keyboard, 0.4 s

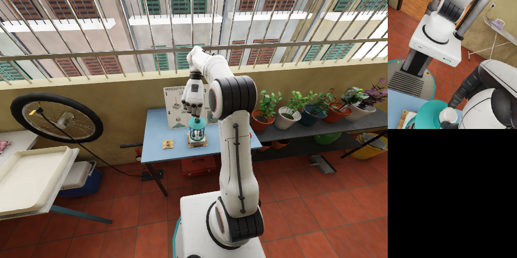R 23 505 544, 1 100 0, -14 0 -99, 13, tips 21 43 176, 22 91 177, 10 64 89, -14 61 80, -31 59 72. Base. Head -9 49. Camera 1615, 0 75 66, 100 0 0

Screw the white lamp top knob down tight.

> a1 r2 x13 thumb -1 -9 2 index -1 8 2
